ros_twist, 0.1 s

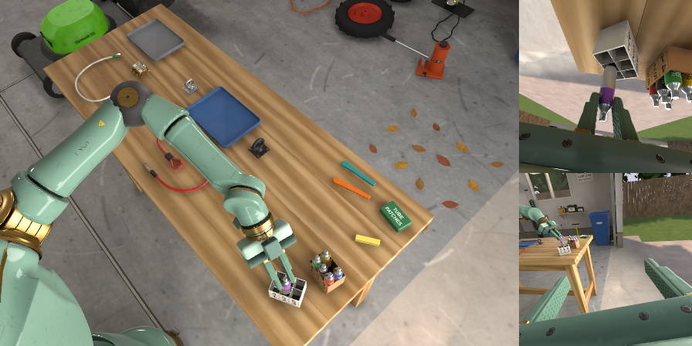R 458 -450 223, 63 76 -14, 77 -62 13, 110. L 593 194 118, 35 -57 -74, 85 53 -1, 20. Camera 617 -77 971, -8 53 -84, 100 3 -8

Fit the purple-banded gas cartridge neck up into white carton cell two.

right_twist: {linear: {x: 0.000, y: 0.000, z: 0.000}, angular: {x: 0.00, y: 0.00, z: 0.00}}
right_gripper: {position: 0.110}
left_twist: {linear: {x: -0.009, y: 0.000, z: -0.020}, angular: {x: 0.00, y: 0.00, z: 0.00}}
left_gripper: {position: 0.000}
